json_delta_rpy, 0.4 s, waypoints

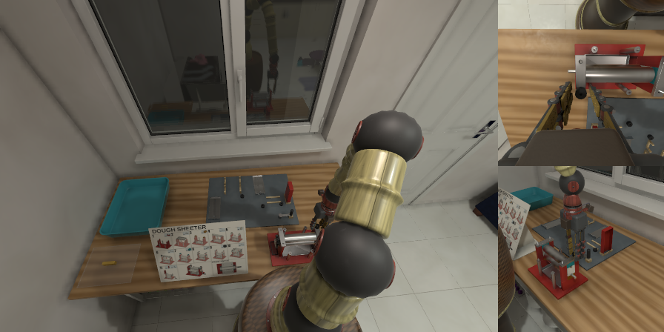R 284 -345 178, 0 0 -100, 33 95 0, 38. Base. Camera 45 150 1090, 60 -31 -74, -46 -89 0

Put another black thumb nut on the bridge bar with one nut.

{"arm": {"position": {"x": 2.3, "y": -0.1, "z": 23.0}, "rotation": {"roll": 0.1, "pitch": 0.1, "yaw": 0.5}}, "base": {"forward": -0.2, "left": 0.0, "turn_left": 0.0}}
